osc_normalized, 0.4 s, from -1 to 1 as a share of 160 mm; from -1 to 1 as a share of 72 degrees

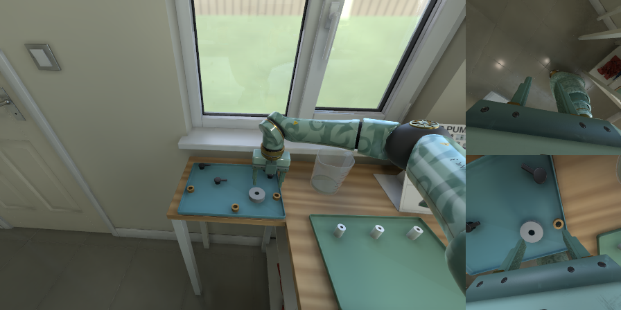R 547 -332 82, 0 -1 -100, -53 -85 1, 74. L 402 405 225, 0 0 -100, -1 -100 0, 46. Base. Head -24 37. Camera 169 -33 553, 73 -33 -60, -41 -91 0

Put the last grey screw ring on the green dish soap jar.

[0.001, 0.002, 0.000, 0.000, 0.000, 0.000, -0.34, 0.000, 0.000, 0.000, 0.000, 0.000, 0.000, 0.17, 0.053, 0.095, 0.029, 0.000, 0.000]
